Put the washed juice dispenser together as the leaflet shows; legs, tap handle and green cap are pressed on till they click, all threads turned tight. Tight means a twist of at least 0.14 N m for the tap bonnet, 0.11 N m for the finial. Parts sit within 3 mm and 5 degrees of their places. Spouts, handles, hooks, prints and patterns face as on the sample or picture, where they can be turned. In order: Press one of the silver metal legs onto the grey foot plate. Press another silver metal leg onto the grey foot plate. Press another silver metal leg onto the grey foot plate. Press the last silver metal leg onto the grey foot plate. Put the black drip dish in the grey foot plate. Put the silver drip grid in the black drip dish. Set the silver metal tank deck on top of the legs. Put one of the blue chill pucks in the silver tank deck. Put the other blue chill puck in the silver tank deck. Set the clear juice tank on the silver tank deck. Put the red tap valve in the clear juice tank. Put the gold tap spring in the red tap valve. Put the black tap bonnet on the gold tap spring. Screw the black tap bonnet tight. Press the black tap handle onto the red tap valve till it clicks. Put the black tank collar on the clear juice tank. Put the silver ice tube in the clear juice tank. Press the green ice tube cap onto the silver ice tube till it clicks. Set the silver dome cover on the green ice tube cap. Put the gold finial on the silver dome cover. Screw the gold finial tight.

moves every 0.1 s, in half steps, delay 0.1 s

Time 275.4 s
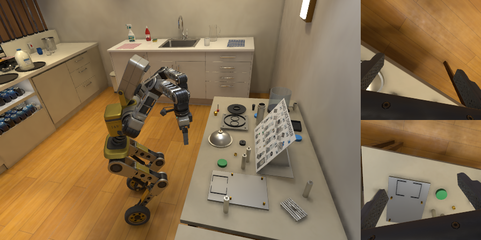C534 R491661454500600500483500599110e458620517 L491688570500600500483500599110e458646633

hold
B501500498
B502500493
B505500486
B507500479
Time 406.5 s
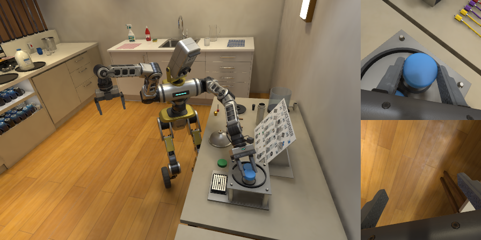C534 R399638489500600500594500535110e453604532 L565695419521564426404500473051e556652531

hold
L500508500e504510498
L500518500e506518497
L501526499
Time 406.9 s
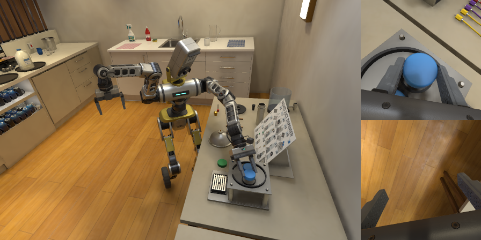C534 R399638489500600500594500535110e453604532 L565696419521564426404500473051e556652531

L500524500
L500520500
L500516500
hold
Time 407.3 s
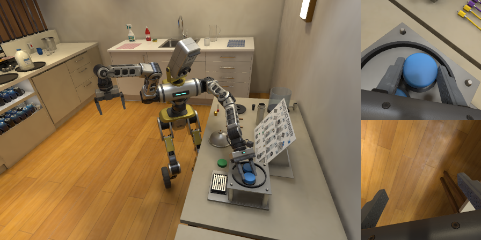C534 R399638489500600500594500535110e453604532 L565701419521564426404500473051e557656531

L500504500
L500500500
hold
L500500500500500500515
hold
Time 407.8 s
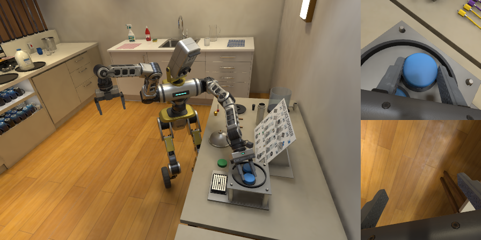C534 R399638489500600500594500535110e453604532 L565702419521564426404500473054e556656531

hold
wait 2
L497494506
L496486516
L496472521e534462513
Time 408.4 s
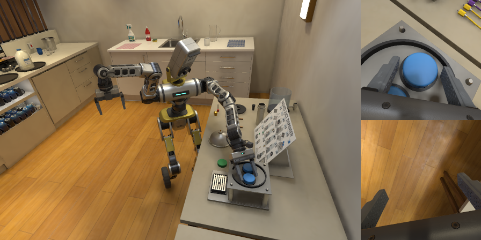C534 R399639489500600500594500535110e453604532 L565701419521564426404500473066e557655531

L497462524501498501500e536466517
L502442524503498500500
L514426524503498500500
L529416527504496501500
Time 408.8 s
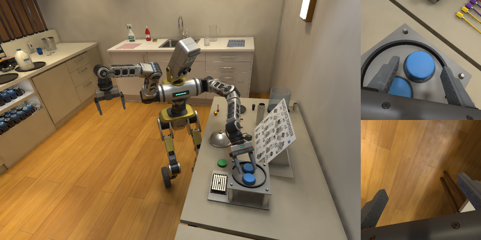C534 R399639489500600500594500535110e453604532 L565693424521565427404500472066e564647535

L545418534506494503464
L559424539506492503500
L571434542506492503500
L576444544507490501500
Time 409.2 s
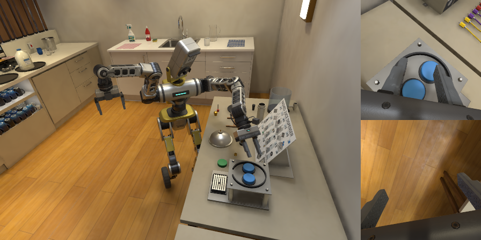C534 R399639489500600500594500535110e453604532 L574675432524567430405500468030e571637541

L581452548509490503500
L582460552510490504500
L585466555510488504500
L587472557509486505500
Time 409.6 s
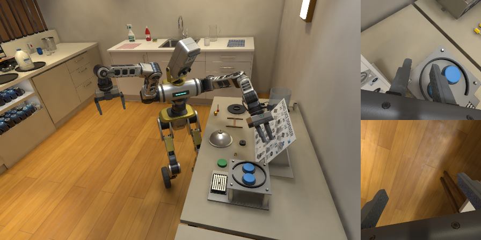C534 R399638489500600500594500535110e453604532 L591664442527572436408500461030e579632549

L587476559509484505500
L586480564510484504500
L583484567511484505500
L581488568513482507500
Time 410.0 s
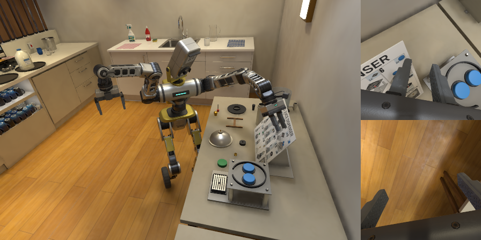C534 R399638489500600500594500535110e453604532 L610658456531577445413500451030e586630556

L580492570512482508500
L580496572512482508500
L579500577513480509500
L575504578513480509500
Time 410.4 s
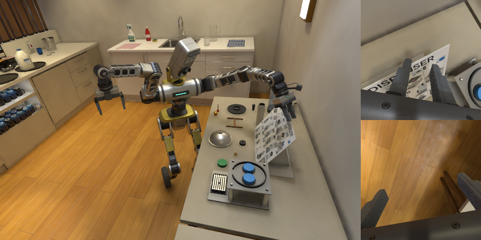C534 R399638489500600500594500535110e453604532 L628656471533584456420500440030e591630562

L572508578513480509500
L571512580512480511500
L568518580510480510500
L564526581510480510500
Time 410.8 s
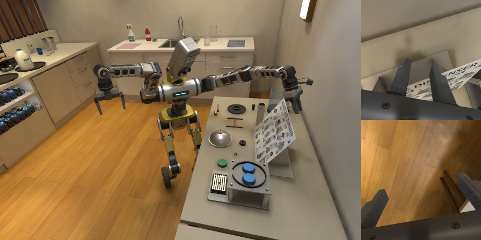C534 R399638489500600500594500535110e453604532 L645658489531590469430500428030e594631565

L561532581509482511500
L556542580509482511500
L551552578509482511500
L545560566507486510500
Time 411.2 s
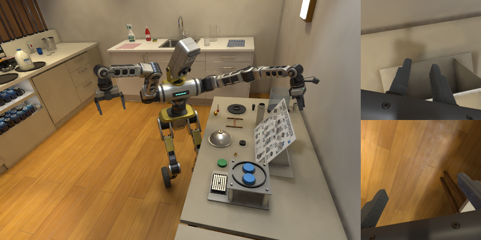C534 R399638489500600500594500535110e453604532 L658665506527594480441500419030e599635571

L537562554506488508500e516520526
L527558539504492504500e515516522
L518546525503494503500e510518515
L510534512
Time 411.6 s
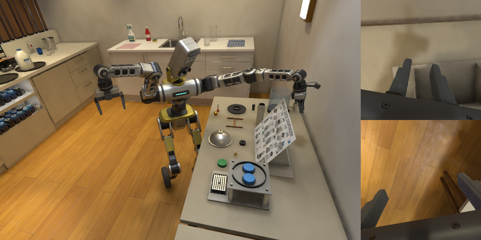C534 R399638489500600500594500535110e453604532 L666678519523596486449500414030e603639576

L507520507
L502510504
hold
hold
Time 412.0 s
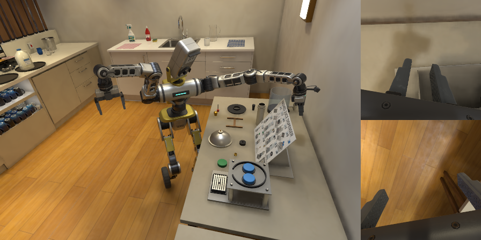C534 R399638489500600500594500535110e453604532 L668683521523597487450500413030e604642578

hold
L501498499
R500492500e500492500 L501492499e498492493
R500478500e500478500 L500480500e498478496
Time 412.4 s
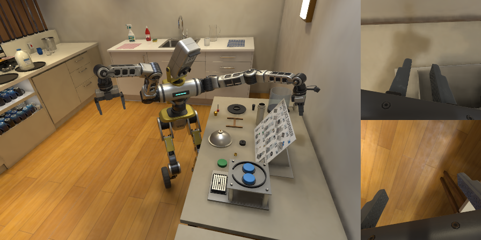C534 R399638489500600500594500535110e453604532 L668683521523596487450500413030e604642578

R500464500e500466500 L499464499e499466499
R500454500e497460500 L499452499e498460496
R500450500e497458500 L500450500e497458494
R500456500e499458501 L500456500e498458496
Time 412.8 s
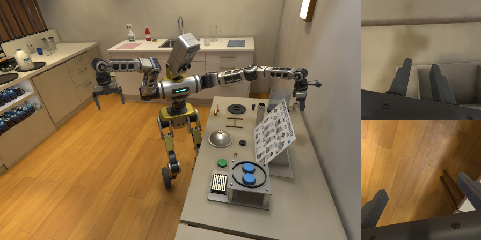C534 R399630489500600500594500535110e453598532 L668674521523596487450500413030e604635577

R500462500e500460500 L500462500e500460500
R500464500e501462499 L500464500e500462500
R500464500e501462499 L500464503e500462500
R500462500e500462500 L499462501e500462500
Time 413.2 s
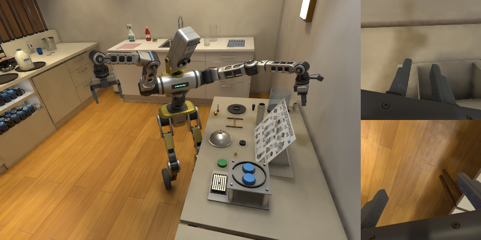C534 R399621489500600500594500535110e452589532 L668665521523597487450500413030e604626576

R500464500e500462500 L500464500e500464500
R500466500e501462499 L500464500e501464499
R500466500e501462499 L500466500e500464500
R500472500e504464498 L500472500e503466503
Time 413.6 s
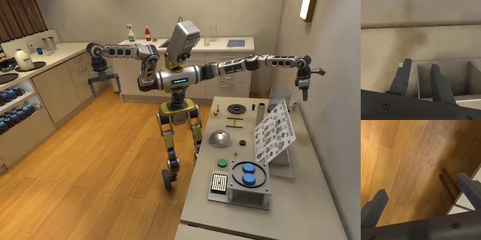C534 R399613489500600500594500535110e453580533 L668657521523597487450500413030e604618577

R500484500e504474498 L500486500e503478503
R500496500
L500500500
hold
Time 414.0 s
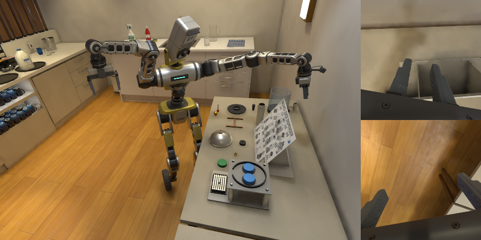C534 R399610489500600500594500535110e453575532 L668655521523597487450500413030e604613578

hold
hold
B494500500
B480500500
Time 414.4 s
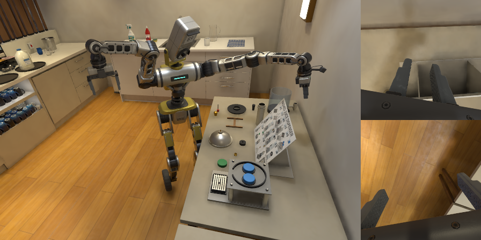C534 R399610489500600500594500535110e453575532 L668654521523597487450500413030e604613578

B465500501
L499496507499498501500 B457500502
B460500502
B473500501
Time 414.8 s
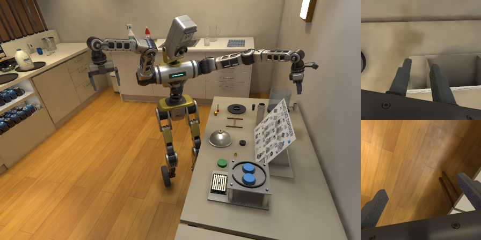C534 R395610504500600500593500536110e450575545 L664654537522597487451500413030e601613590

hold
hold
hold
hold
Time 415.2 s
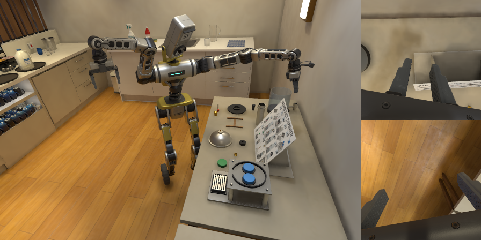C534 R395610507500600500593500536110e448575552 L663655540522597487451500413030e599613597

hold
hold
hold
L502502510
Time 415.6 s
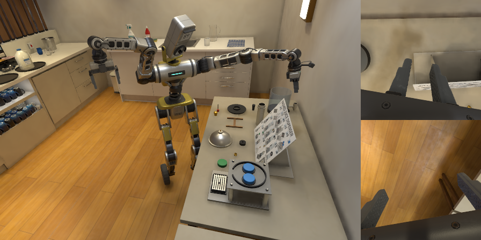C534 R395610507500600500593500536110e448575551 L663654540522597487451500413030e599613596

L503504523501498501500
L507512542502496504500
L512522561503494506500
L514532582504488507500
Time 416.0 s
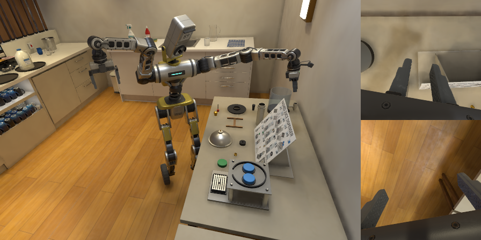C534 R395610507500600500593500536110e448575551 L664656547521597489453500412030e601613601

L514538593505484510500
L516542597505482513500
L514546599506482514500e513534548
L516548597506480517500e507538539
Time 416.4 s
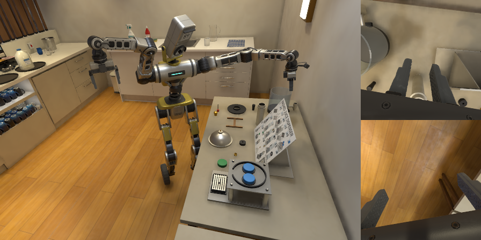C534 R395610507500600500593500536110e448575551 L668665568514599494464500407030e605618615

L514548596505480515500
L514550590505482513500
L512552577503486511500
L509548558503490508500
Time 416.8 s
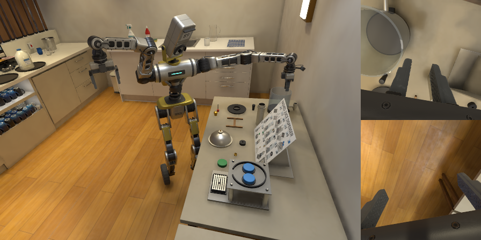C534 R395610508500600500593500536110e449575551 L671676588504600499478500403030e606625624

L507542539502494504500
L505532521
L500522508501498501500
hold
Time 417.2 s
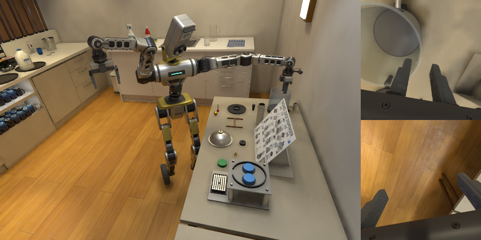C534 R395610507500600500593500536110e449575551 L672684596501600500482500402030e606628626

hold
hold
L500500500
L500502500
L500508500
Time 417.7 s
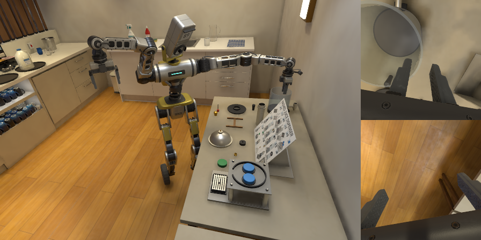C534 R395610507500600500593500536110e448575551 L672685595500600500482500402030e606628626

L500514500
L500528500
L500540500
L500548500
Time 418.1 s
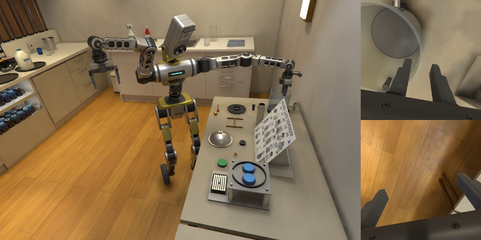C534 R395610507500600500593500536110e448575551 L672690595500600501482501402030e606629626

L500548500
L501544501
L501538501
L500528500
